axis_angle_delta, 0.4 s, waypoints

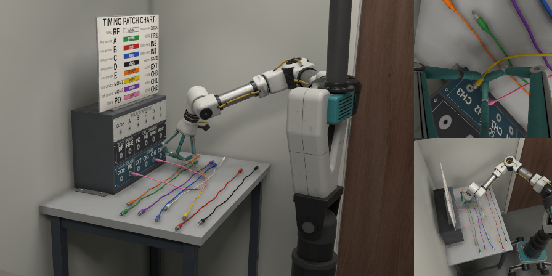R 720 -371 26, 41 -6 -91, -40 88 -24, 5, tips 0 -11 165, 5 6 165, -4 8 165. Base. Camera -414 1269 656, 50 -83 -26, -85 -52 2

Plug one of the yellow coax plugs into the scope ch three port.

position: 2.0 0.5 -2.4; rotation: 0.49 -0.80 0.34 0.4; gripper: 0.8; thumb: 0.0 1.5 -0.7; index: -1.7 -1.3 -1.5; middle: 1.6 -1.4 -1.3
base: 0.0 0.0 0.0
